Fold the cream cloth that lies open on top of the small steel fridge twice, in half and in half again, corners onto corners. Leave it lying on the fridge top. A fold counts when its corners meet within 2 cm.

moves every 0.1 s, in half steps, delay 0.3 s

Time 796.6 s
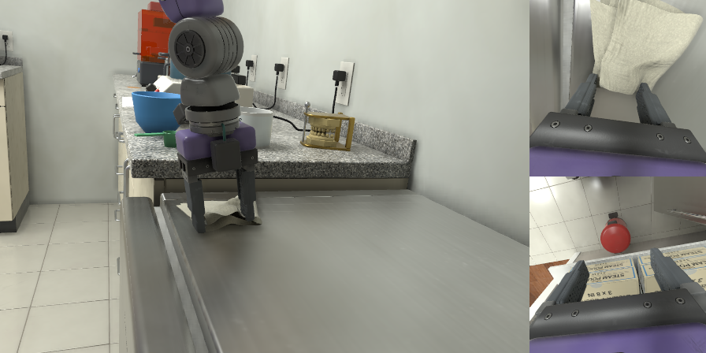C516 R408508273500600500594500534094e345437313 L494558387515599507589483542060e447436387

L503478502
L504452505500496500500
L500444519496488507500
L490450534492478514500
L486470548489476514500
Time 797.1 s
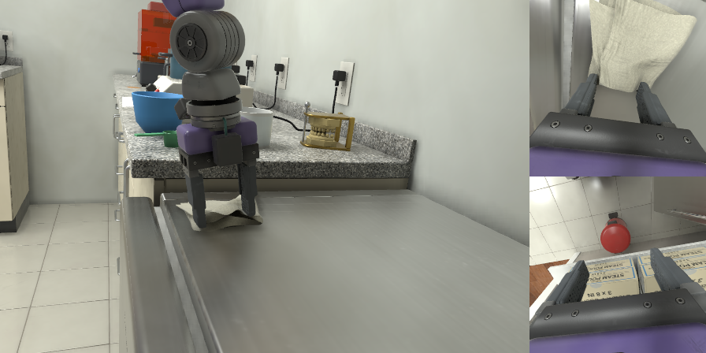C516 R408508273500600500594500534094e345437313 L495554387515599508589483542060e445435387

L482490555490476513500
L482500548493480512500
L487500536495488508500
L493500519497494505500
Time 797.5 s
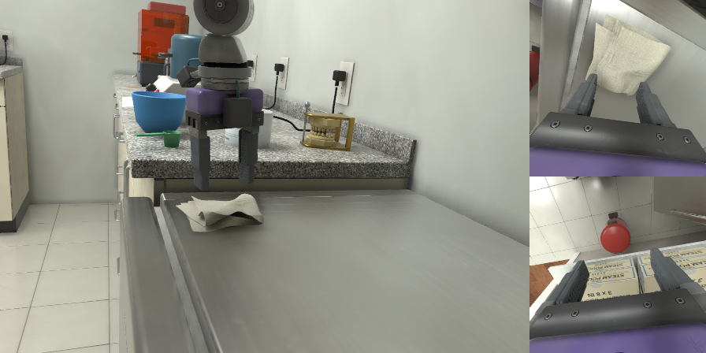C516 R408508273500600500594500534094e345437313 L492546397504600502581495558060e439431392

L499500506
hold
hold
L487508501500500500471
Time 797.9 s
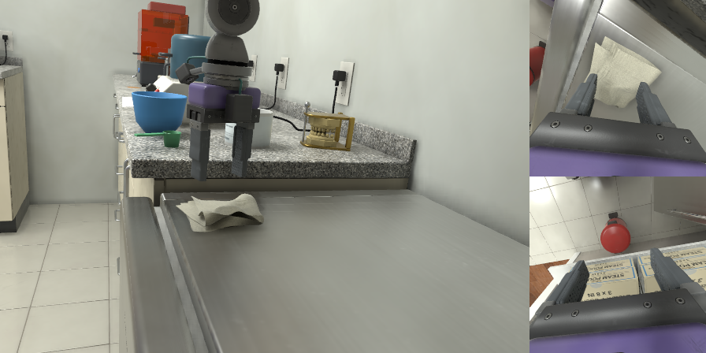C516 R408508273500600500594500534094e345437313 L490546402500600499578500563060e440432393

L473516502500502500500
L467518503
L466518505500502500500
L467518503500504500500
L469520504
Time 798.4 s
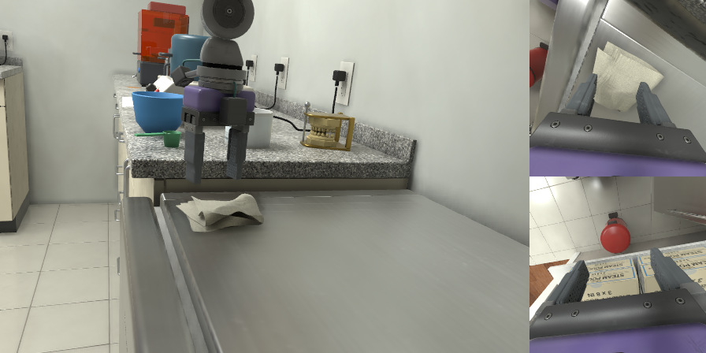C516 R408508273500600500594500534094e345437313 L487547402500600499578501563060e439432393

L475526503500502500500
L481530500501504503500
L489528498
L494524499500502500500
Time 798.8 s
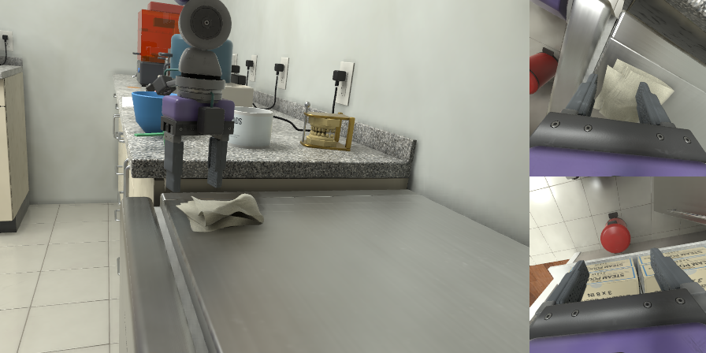C516 R408508273500600500594500534094e345437313 L480552403500600500579500561052e438431393

hold
L498504499
hold
hold
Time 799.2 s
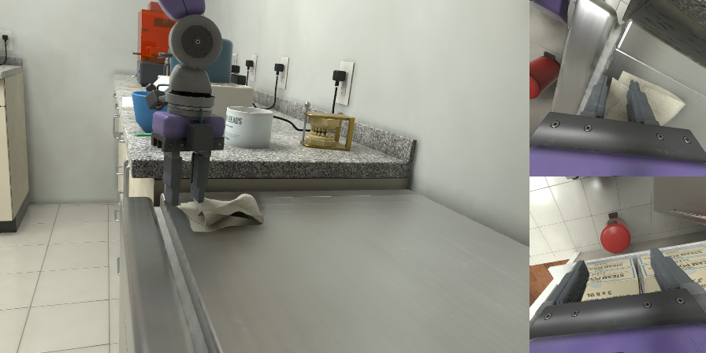C516 R408508273500600500594500534094e345437313 L477558403499600500581501559031e443434393

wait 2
L500502500
hold
L500502500
hold
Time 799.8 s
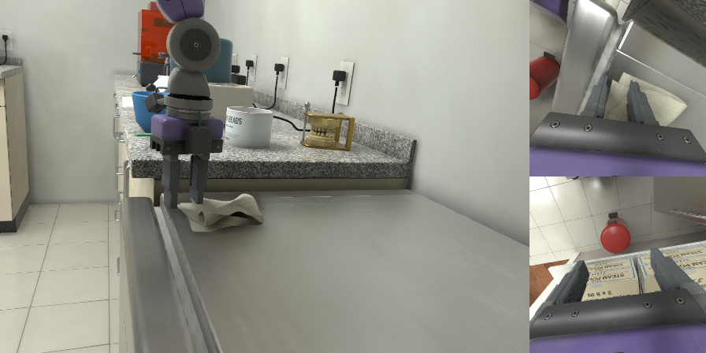C516 R408508273500600500594500534094e345437313 L477558403499600500581501559031e443434393

L500502500
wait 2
L502502501500500500484
L503502502
L507500504
L506502506
L507502504
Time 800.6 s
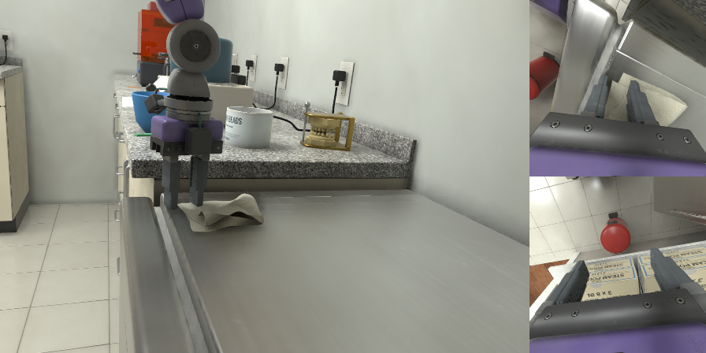C516 R408508273500600500594500534094e345437313 L477559403499600500581501559031e443434393

L505500503
hold
hold
L500502500
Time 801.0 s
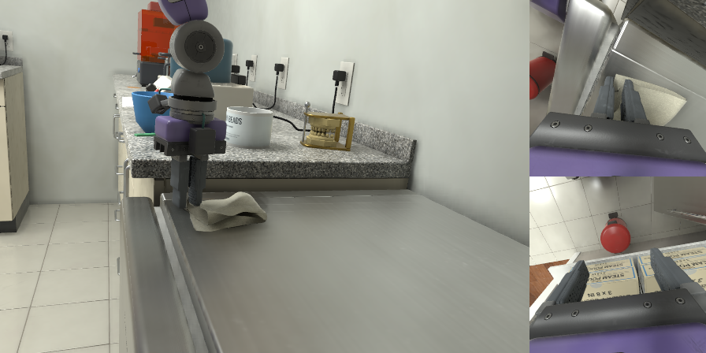C516 R408508273500600500594500534094e345437313 L478559404499600500581501559015e444434393

L500502500500500500492
L503502502500500500492
L505504503500500500492
L505504503
L505502503499500502495
hold
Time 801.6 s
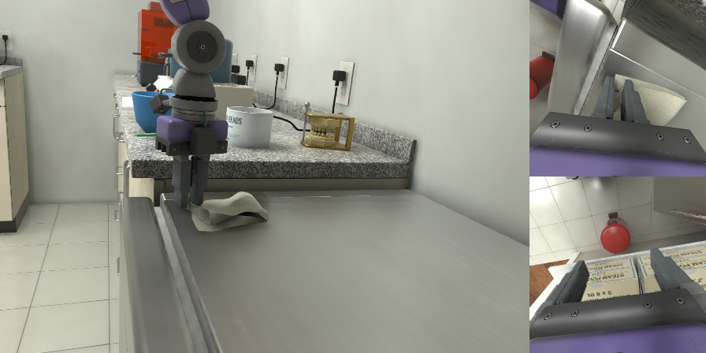C516 R408508273500600500594500534094e345437313 L479559404500600500581501559015e444435393

L502502501500500500500
hold
hold
hold
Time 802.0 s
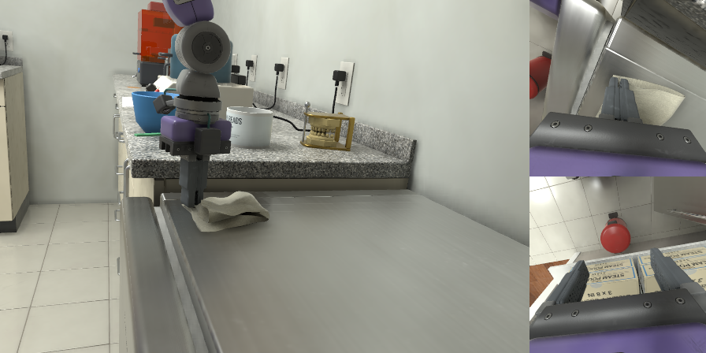C516 R408508273500600500594500534094e345437313 L480559405499600499581501559003e445435393

hold
L500502500500500500510
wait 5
L500496500
L500482500
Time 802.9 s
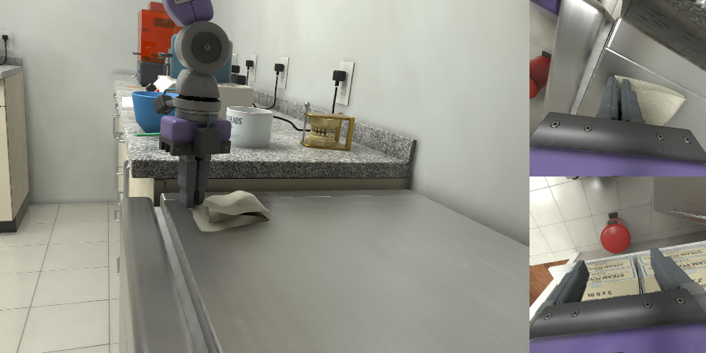C516 R408508273500600500594500534094e345437313 L480559405499600499581501559013e445435393

L501466498
L503456495
L505456489
L508464479
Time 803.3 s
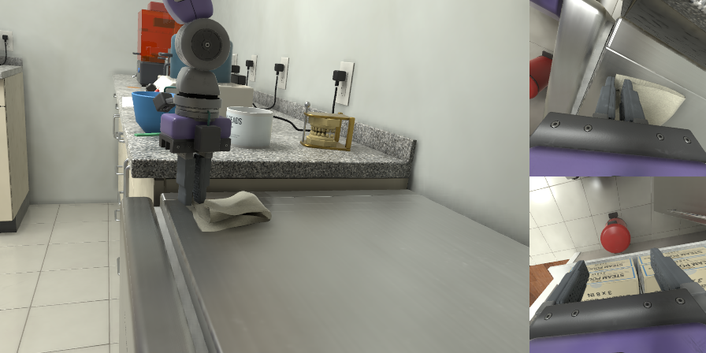C516 R408508273500600500594500534094e345437313 L480557405499600499581501559013e443434393

L508476479
L505490489
L502498497
hold
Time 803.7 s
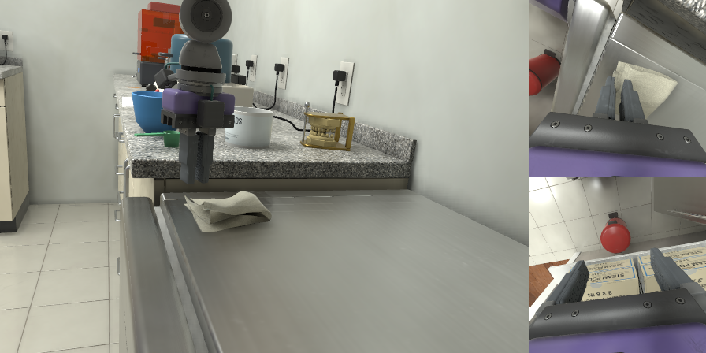C516 R408508273500600500594500534094e345437313 L481548402499600499581501559013e436430393

hold
L499502502500490500511
L500504504500480500500
L500504507500472500500
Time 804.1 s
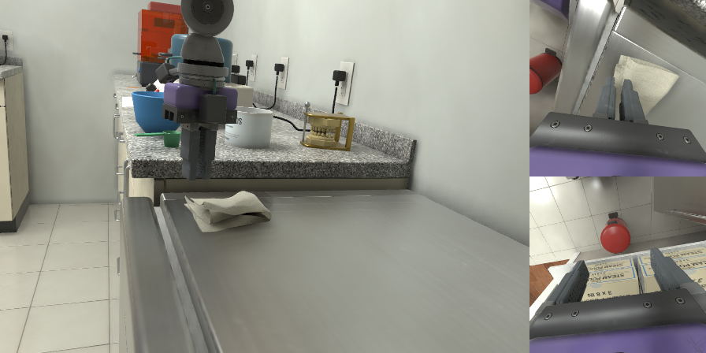C516 R408508273500600500594500534094e345437313 L482546401499600499581501559013e435430393

L500504507500466500500
L500506507500464500500
L500506507502464501500
L500504507502464501500
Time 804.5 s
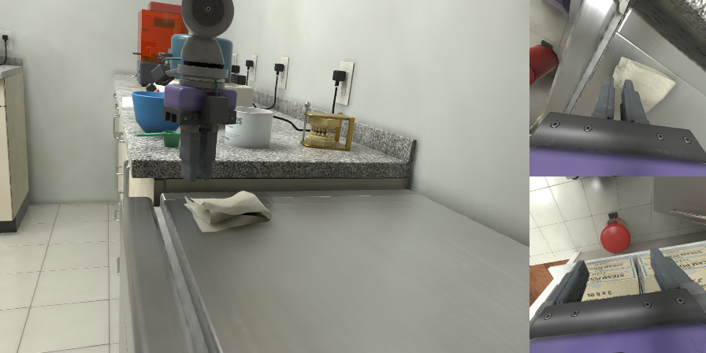C516 R408508273500600500594500534094e345437313 L481547402499600499572501569022e436430393

L499504506500464500500
L497506508500464500500
L499506509500464500500
L500506507501464498500
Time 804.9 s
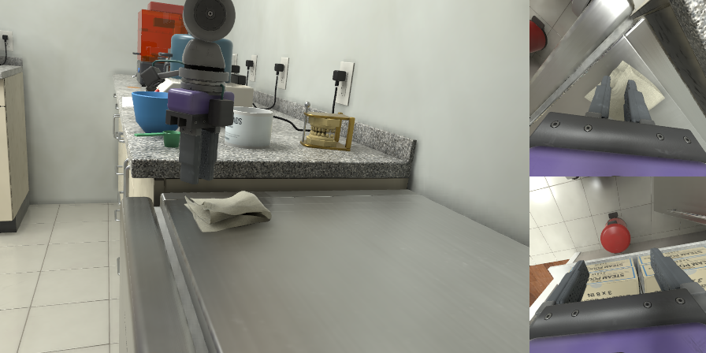C516 R408508273500600500594500534094e345437313 L482548403499600500550501587024e437430393

L500506507501464498500
L500504507500464500500
L500504507500464500500
L500506507500464500500
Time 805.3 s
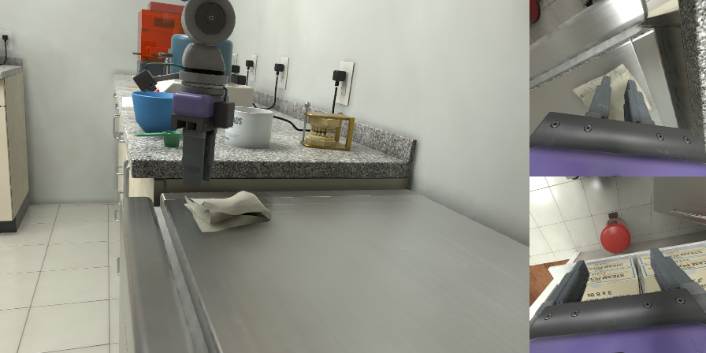C516 R408508273500600500594500534094e345437313 L481550405500600500521500598024e438431393

L499506509500464500500
L499504509500464500500
L500504507500464500500
L500506507500466500500
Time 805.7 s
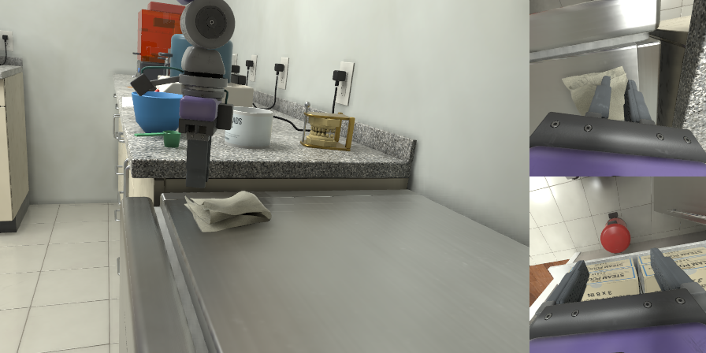C516 R408508273500600500594500534094e345437313 L481551406500600500496500600024e439431393

L499506506500470500500
L500504504500476500500
L499502502500482500500
L499500502500490500500
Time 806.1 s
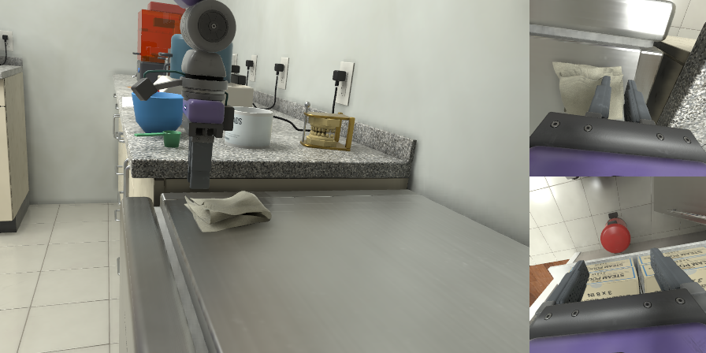C516 R408508273500600500594500534094e345437313 L481552408500600500469500595024e440432393

hold
hold
L502514501
L503528499
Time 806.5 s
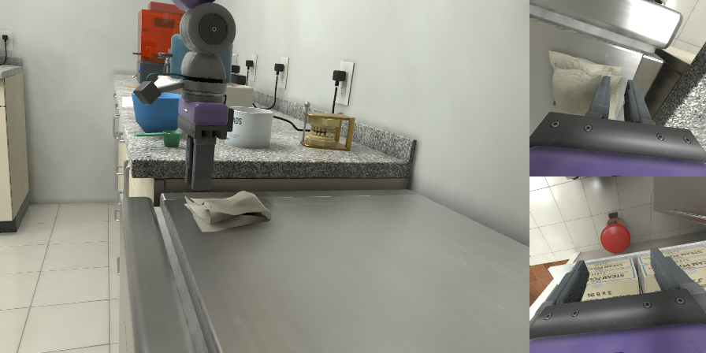C516 R408508273500600500594500534094e345437313 L481552409500600500456500590024e441432393

L503530499
L500522500
L500512500
hold
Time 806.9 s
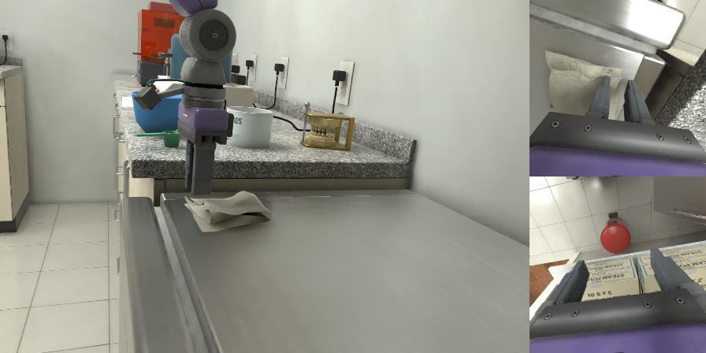C516 R408508273500600500594500534094e345437313 L481555409500600500456500590024e443434393

hold
hold
hold
L500502500
hold
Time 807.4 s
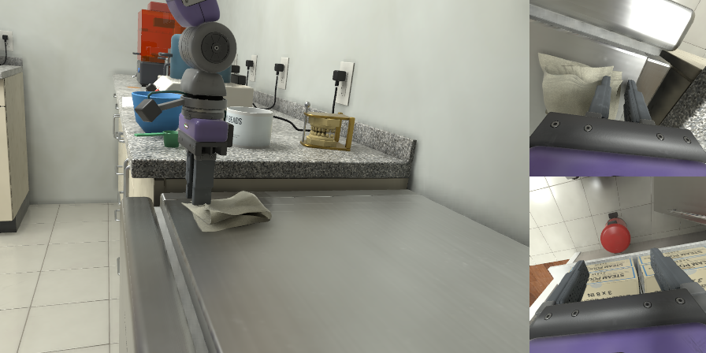C516 R408508273500600500594500534094e345437313 L481558409500600500456500590024e446436393

L500502500
L500502500
hold
hold
L500502500
hold
L500504500
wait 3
L501502498502500501476
L501502494
L505504489
L508504484
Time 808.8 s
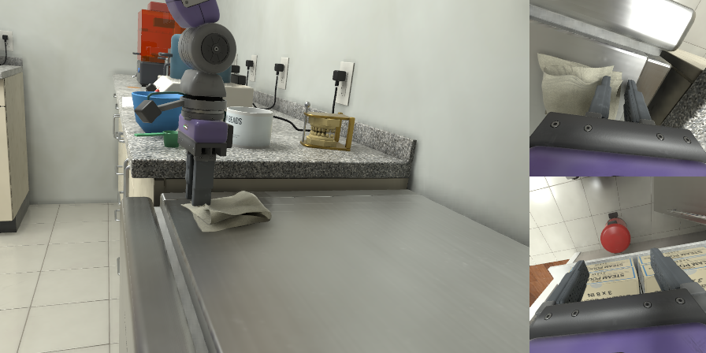C516 R408508273500600500594500534094e345437313 L481559409500600500456501590024e446436393

L508502484
L505502492
L503504495
hold
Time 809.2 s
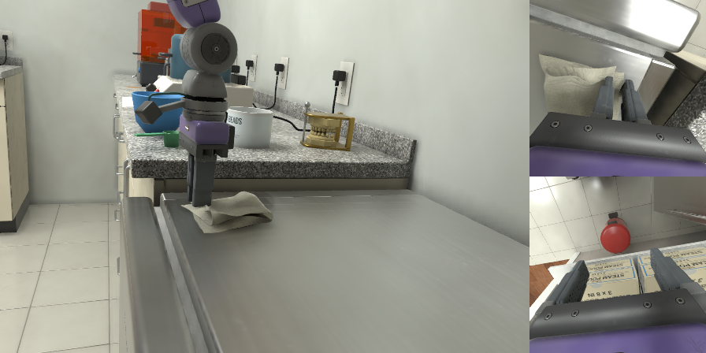C516 R408508273500600500594500534094e345437313 L482559407500600500456500590010e446436392

hold
hold
L500500500
hold
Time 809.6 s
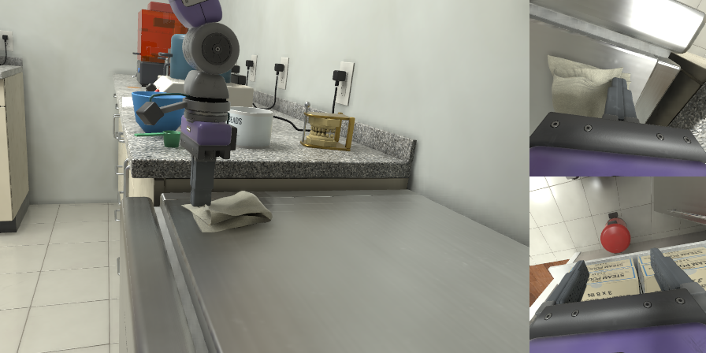C516 R408508273500600500594500534094e345437313 L483559406500600500456500590000e447436391

hold
hold
hold
L500500500
hold
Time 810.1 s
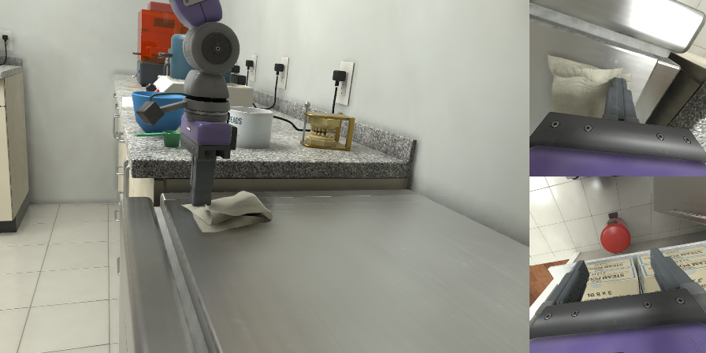C516 R408508273500600500594500534094e345437313 L483558406500600500456500590000e447436391

hold
hold
L500502500500500500513
hold
L500500500
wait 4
L501494498
L503486499
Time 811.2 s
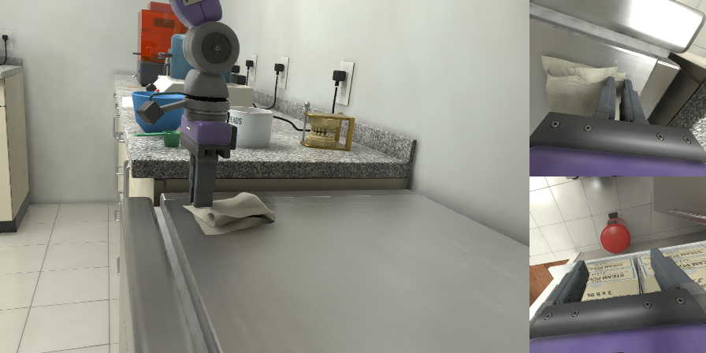C516 R408508273500600500594500534094e345437313 L483558406500600500456500590013e446436392

L504474500
L504464500
L503464502
L503468502
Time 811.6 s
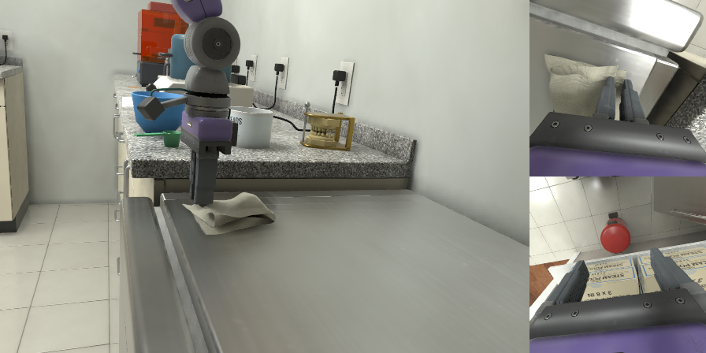C516 R408508273500600500594500534094e345437313 L483556405500600500456500590013e445435392

L502480501
L500494500
hold
hold
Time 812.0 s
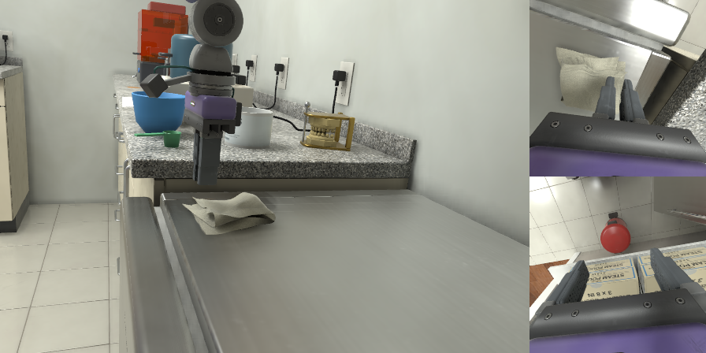C516 R408508273500600500594500534094e345437313 L484549406500600500456500590013e440432393

L494508501500500500511
L491518504
L491522504
L493522503
L496522502
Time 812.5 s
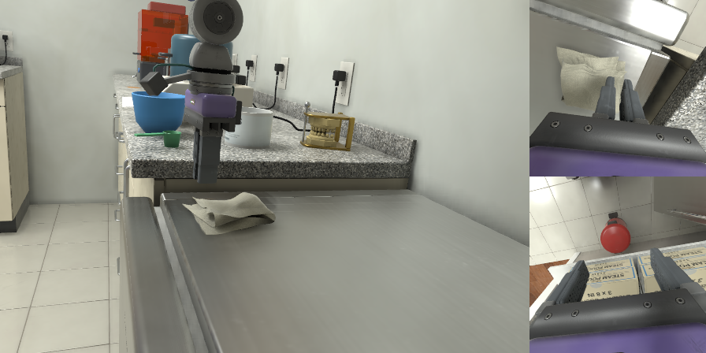C516 R408508273500600500594500534094e345437313 L484549406500600500456500590013e439432393

L496524502
L497522501
L500518500
hold
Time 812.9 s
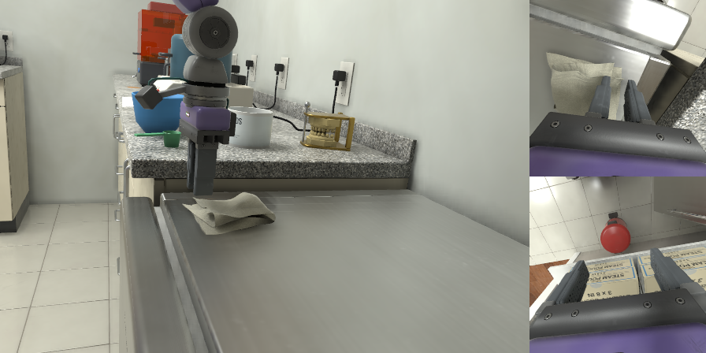C516 R408508273500600500594500534094e345437313 L482554407500600500456500590024e443433392

hold
hold
hold
L498502499490500496500
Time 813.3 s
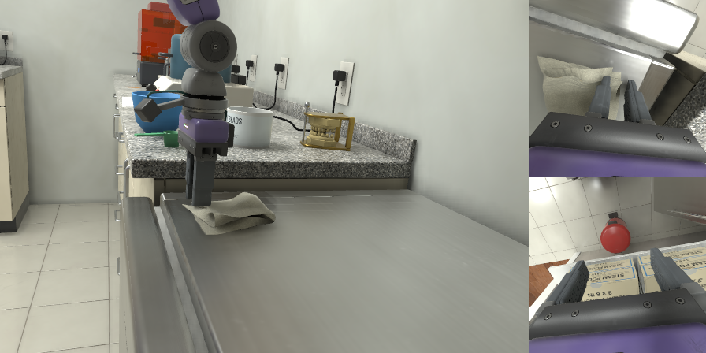C516 R408508273500600500594500534094e345437313 L482558407500600500456500590024e446435392

L498502499482500491500
L500500500480500490500
L503498499480500490500
L503500499488500493500
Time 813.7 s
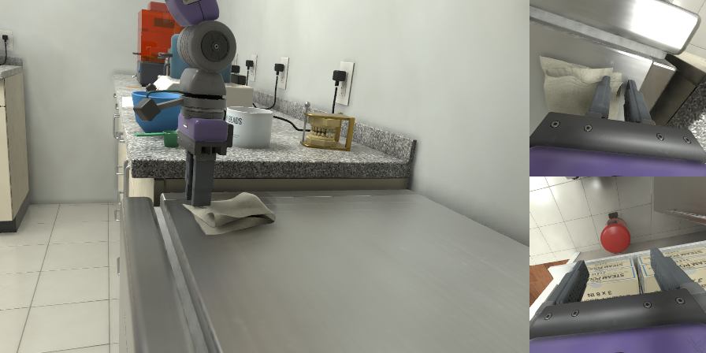C516 R408508273500600500594500534094e345437313 L482558407502600495456505590024e445435393

hold
hold
hold
L500500496
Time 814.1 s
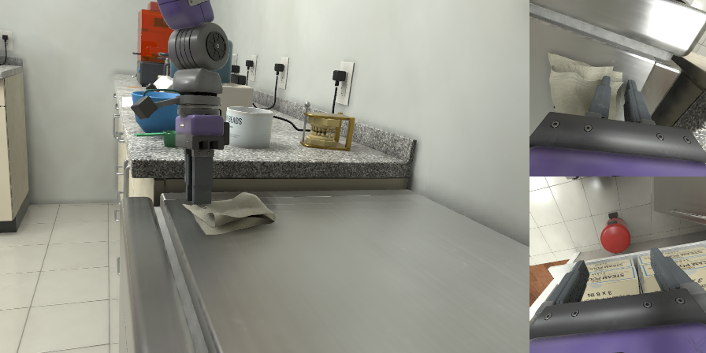C516 R408508273500600500594500534094e345437313 L482558407508599485457517588024e445436396

L504500490
L506500490
L505500492
L503500495
hold
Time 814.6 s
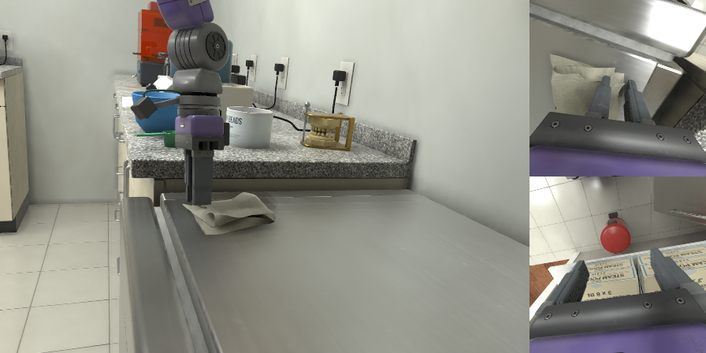C516 R408508273500600500594500534094e345437313 L482558406508599485457517588024e445436396

hold
L501498498
L503496495
L503496492
L501498491
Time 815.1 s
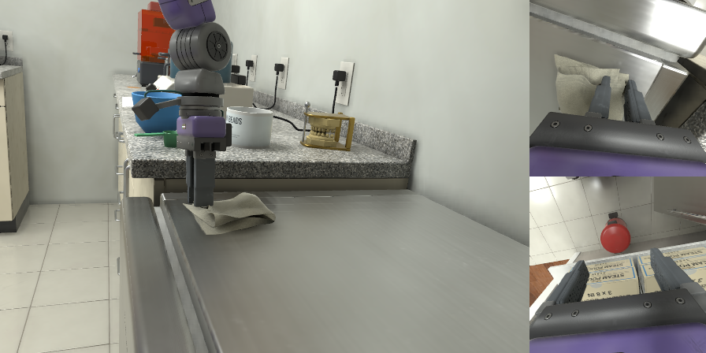C516 R408508273500600500594500534094e345437313 L483558404508599485457517588024e445436396

L501500491
L504500490
hold
hold
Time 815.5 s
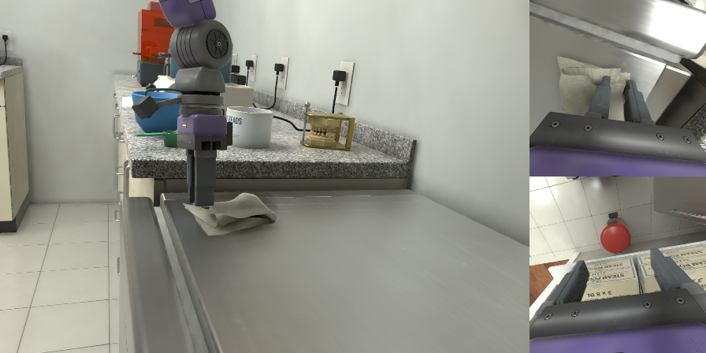C516 R408508273500600500594500534094e345437313 L484557403508599485457517588024e444435395

hold
L498494499502506501528
L496488500502514501500
L494486499504522500500
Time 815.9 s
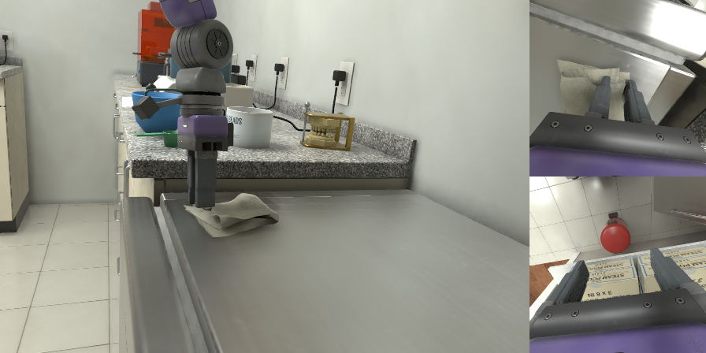C516 R408508273500600500594500534094e345437313 L484557402508599485457517588024e445435395

L494488499506526501500
L492490495506532501500
L489492495506534501500
L486498496508534503500
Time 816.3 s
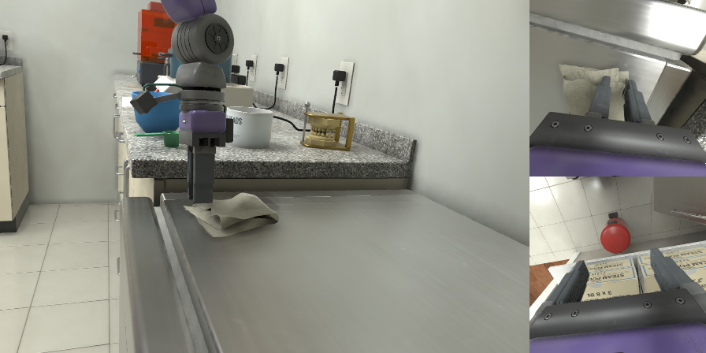C516 R408508273500600500594500534094e345437313 L483555401505599487468514594032e442433394

L488502497509534501500
L490506496507532500500
L492508497504528500500
L494510499503522502500
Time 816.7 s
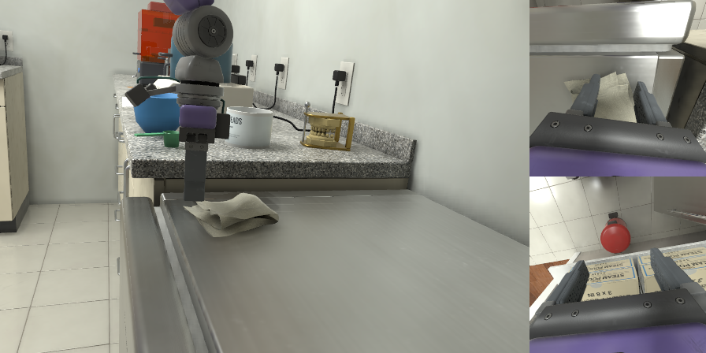C516 R408508273500600500594500534094e345437313 L481554401502600490490510599052e441433394

L497510501503516502500
L500516500503508499500
L498520499
L497514501
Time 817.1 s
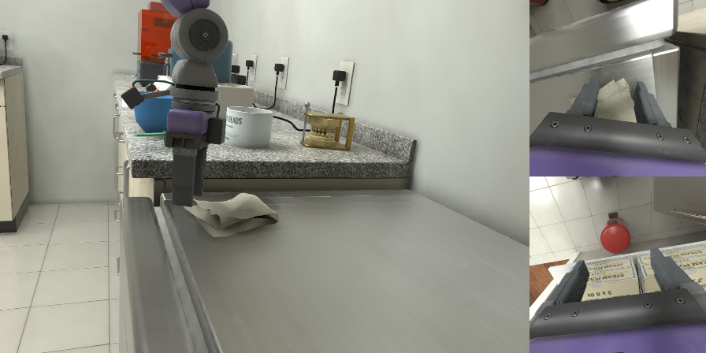C516 R408508273500600500594500534094e345437313 L479556400499600495513505599052e442433393

L500504500500500500500
hold
hold
L500500500500500500497
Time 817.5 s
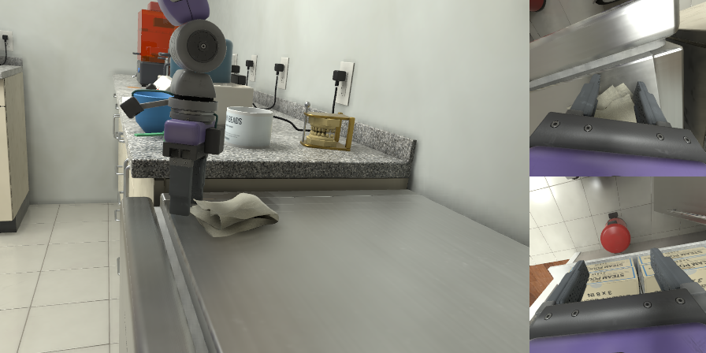C516 R408508273500600500594500534094e345437313 L479559400500600496515504599052e444434393

L500500500500500500496
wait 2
L500500500500500500497
hold
L500500500500500500497
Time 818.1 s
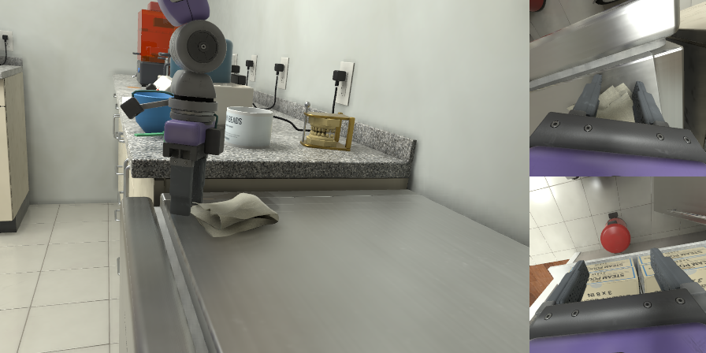C516 R408508273500600500594500534094e345437313 L479559400500600496515504599048e444434393

hold
L500500500500500500497
hold
L500500500500500500497
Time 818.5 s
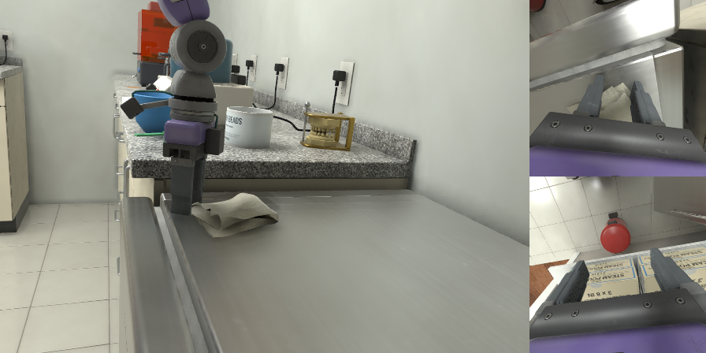C516 R408508273500600500594500534094e345437313 L479559400500600496515504599042e444434393

hold
L500500500500500500497
hold
L500500500500500500497
